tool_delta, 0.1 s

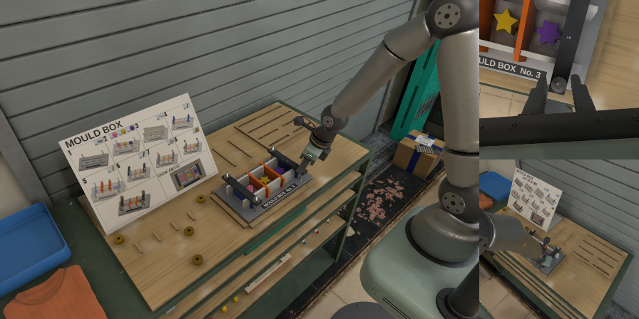R 208 708 807, -26 95 15, 50 0 86, 32. Camera 807, 0 64 77, 100 0 0

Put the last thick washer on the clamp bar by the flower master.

R501500496500500500501
